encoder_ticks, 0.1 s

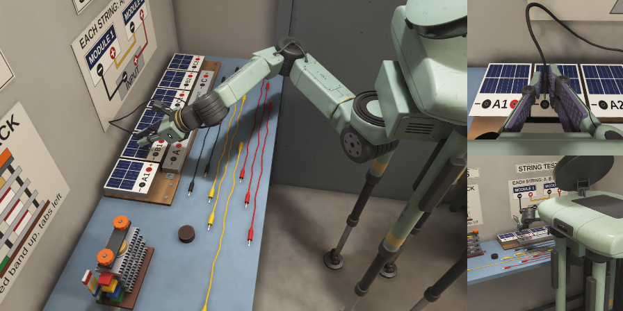R joints 57 99 -82 119 -130 73 73, 842 16 95, 82 -4 -58, -5 -100 0, 11. Torso joints 573. Camera 499 699 806, 8 -67 -74, -99 -12 -1
2697,3169,1120,3405,569,2874,2878,11,573

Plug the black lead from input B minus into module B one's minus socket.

2703,3161,1111,3421,554,2876,2889,8,573
